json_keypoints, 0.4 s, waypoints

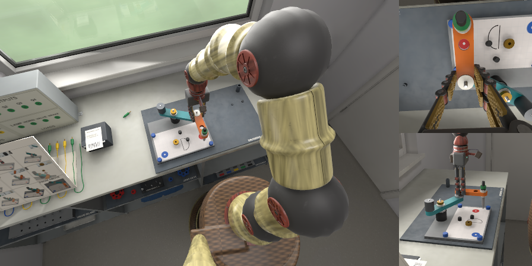R 496 146 133, 0 0 -100, -21 98 0, 37. Camera 38 187 875, 44 -5 -90, -10 -99 0
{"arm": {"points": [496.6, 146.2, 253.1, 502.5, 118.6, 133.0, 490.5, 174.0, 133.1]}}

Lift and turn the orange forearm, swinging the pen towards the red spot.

{"arm": {"points": [496.9, 146.4, 243.1, 501.5, 123.5, 123.1, 491.6, 169.4, 123.1]}}
